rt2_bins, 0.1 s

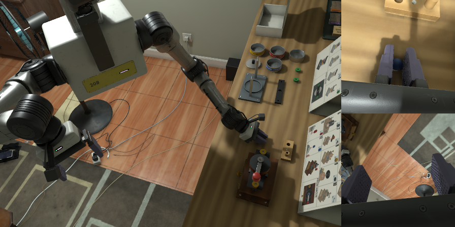R 521 -168 587, 18 19 -96, 4 -98 -18, 94. L 419 506 25, 60 56 -57, 68 -74 0, 17. Camera 981 -41 1202, -60 17 -78, 42 90 -14

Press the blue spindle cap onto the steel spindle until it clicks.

0 128 128 128 128 128 128 0 129 127 134 128 128 127 255
